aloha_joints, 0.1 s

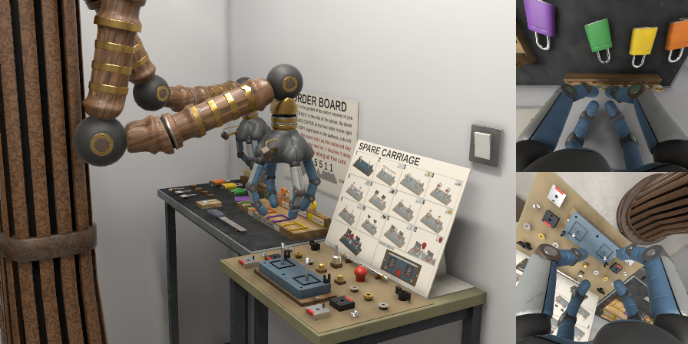R joints 13 -19 -1 130 0 -111 -97, 374 -303 185, 0 0 -100, 10 100 0, 78, tips 0 -49 179, 49 0 179, 0 48 179, -48 0 179. L joints 18 21 4 72 3 -83 -67, 717 450 95, 20 -1 -98, -69 71 -15, 24, tips 0 22 179, 22 0 179, 0 -22 179, -22 0 179. Torso joints 679. Base. Camera -354 -1538 598, 46 86 -23, 88 -47 0
[0.307, 0.374, 0.065, 1.251, 0.061, -1.443, -1.168, 0.12, 0.000, 0.022, 0.179, 0.022, 0.000, 0.179, 0.000, -0.022, 0.179, -0.022, 0.000, 0.179, 0.233, -0.324, -0.014, 2.265, -0.003, -1.938, -1.693, 0.40, 0.000, -0.049, 0.179, 0.049, 0.000, 0.179, 0.000, 0.048, 0.179, -0.048, 0.000, 0.179, 0.679, 0.000, 0.000, 0.000]

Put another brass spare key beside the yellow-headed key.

[0.317, 0.381, 0.067, 1.178, 0.060, -1.368, -1.181, 0.12, 0.000, 0.022, 0.179, 0.022, 0.000, 0.179, 0.000, -0.022, 0.179, -0.022, 0.000, 0.179, 0.233, -0.324, -0.014, 2.265, -0.003, -1.938, -1.693, 0.40, 0.000, -0.049, 0.179, 0.049, 0.000, 0.179, 0.000, 0.049, 0.179, -0.048, 0.000, 0.179, 0.679, 0.000, 0.000, 0.000]
